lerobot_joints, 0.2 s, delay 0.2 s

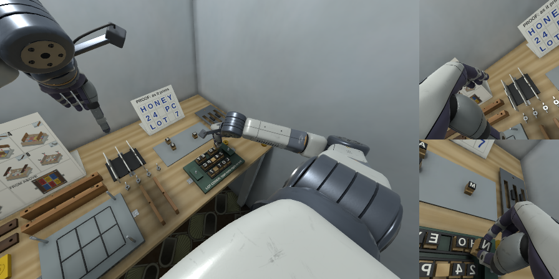R joints -4 62 -8 123 29 -73 57, 459 -393 938, 0 0 -100, 93 -37 0, 6, tips 15 31 124, 16 59 125, 7 45 63, -10 43 56, -22 42 51. L joints 103 12 -77 99 68 -101 82, 518 -47 1245, 0 0 -100, -100 0 0, 96, tips 15 12 123, 21 -106 124, 4 -106 125, -13 -107 122, -28 -104 102. Torso joints 779. Camera 110 -52 1490, 51 -44 -74, -65 -76 0
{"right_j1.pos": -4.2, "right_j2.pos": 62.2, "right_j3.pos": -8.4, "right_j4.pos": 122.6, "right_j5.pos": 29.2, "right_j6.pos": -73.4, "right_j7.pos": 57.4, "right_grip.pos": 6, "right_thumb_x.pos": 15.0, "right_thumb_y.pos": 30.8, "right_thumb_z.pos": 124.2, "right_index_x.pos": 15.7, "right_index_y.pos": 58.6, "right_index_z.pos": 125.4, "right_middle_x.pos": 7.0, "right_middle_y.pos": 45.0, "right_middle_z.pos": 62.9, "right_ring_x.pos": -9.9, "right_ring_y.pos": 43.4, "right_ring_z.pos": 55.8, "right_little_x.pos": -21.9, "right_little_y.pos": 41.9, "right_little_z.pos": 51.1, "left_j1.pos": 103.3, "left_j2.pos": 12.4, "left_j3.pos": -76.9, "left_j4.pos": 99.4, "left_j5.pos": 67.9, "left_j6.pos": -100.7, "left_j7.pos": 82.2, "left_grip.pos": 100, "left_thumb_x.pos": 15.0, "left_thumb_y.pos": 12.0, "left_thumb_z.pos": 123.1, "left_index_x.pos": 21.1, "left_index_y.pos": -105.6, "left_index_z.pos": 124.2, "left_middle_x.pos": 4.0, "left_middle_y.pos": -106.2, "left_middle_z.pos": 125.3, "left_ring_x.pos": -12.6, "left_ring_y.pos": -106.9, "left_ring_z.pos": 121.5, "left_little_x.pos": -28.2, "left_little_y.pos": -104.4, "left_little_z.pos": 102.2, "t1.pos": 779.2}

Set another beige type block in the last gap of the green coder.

{"right_j1.pos": 0.0, "right_j2.pos": 62.1, "right_j3.pos": -14.9, "right_j4.pos": 121.2, "right_j5.pos": 35.3, "right_j6.pos": -63.2, "right_j7.pos": 41.4, "right_grip.pos": 0, "right_thumb_x.pos": 16.0, "right_thumb_y.pos": 44.3, "right_thumb_z.pos": 120.5, "right_index_x.pos": 17.8, "right_index_y.pos": 46.4, "right_index_z.pos": 120.8, "right_middle_x.pos": 6.9, "right_middle_y.pos": 45.0, "right_middle_z.pos": 62.7, "right_ring_x.pos": -10.1, "right_ring_y.pos": 42.8, "right_ring_z.pos": 56.0, "right_little_x.pos": -21.3, "right_little_y.pos": 41.5, "right_little_z.pos": 51.2, "left_j1.pos": 103.3, "left_j2.pos": 12.4, "left_j3.pos": -76.9, "left_j4.pos": 99.4, "left_j5.pos": 67.9, "left_j6.pos": -100.7, "left_j7.pos": 82.3, "left_grip.pos": 100, "left_thumb_x.pos": 15.0, "left_thumb_y.pos": 12.0, "left_thumb_z.pos": 123.1, "left_index_x.pos": 21.1, "left_index_y.pos": -105.6, "left_index_z.pos": 124.2, "left_middle_x.pos": 4.0, "left_middle_y.pos": -106.2, "left_middle_z.pos": 125.3, "left_ring_x.pos": -12.6, "left_ring_y.pos": -106.9, "left_ring_z.pos": 121.5, "left_little_x.pos": -28.2, "left_little_y.pos": -104.3, "left_little_z.pos": 102.2, "t1.pos": 779.1}
